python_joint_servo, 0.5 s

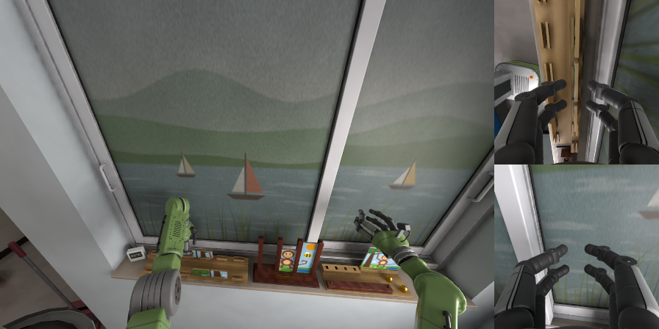R joints 23 -8 52 70 80 -55 49, 701 -274 1265, 94 33 0, 33 -94 0, 25, tips 19 -21 146, 18 20 146, -18 20 146, -18 -20 147. L joints 28 14 59 27 140 120 -58, 549 445 1016, 4 0 -100, 98 20 4, 31, tips 19 24 147, 18 -23 147, -18 -23 147, -18 23 147. Torso joints 847. Base. Camera 122 27 1724, 86 25 -45, 28 -96 0
right.servo_j([0.397, -0.133, 0.906, 1.229, 1.394, -0.968, 0.858])
right.gripper.move(0.025)
right.move_thumb(0.019, -0.021, 0.146)
right.move_index(0.018, 0.020, 0.146)
right.move_middle(-0.018, 0.020, 0.146)
right.move_ring(-0.018, -0.020, 0.147)
left.servo_j([0.493, 0.247, 1.021, 0.467, 2.439, 2.101, -1.006])
left.gripper.move(0.031)
left.move_thumb(0.019, 0.024, 0.147)
left.move_index(0.018, -0.023, 0.147)
left.move_middle(-0.018, -0.023, 0.147)
left.move_ring(-0.018, 0.023, 0.147)
torso.move(0.847)
base.move(0.000, 0.000, 0.000)

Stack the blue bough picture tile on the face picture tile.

right.move_ring(-0.018, -0.020, 0.146)
left.servo_j([0.512, 0.274, 0.984, 0.459, 2.454, 2.075, -1.002])
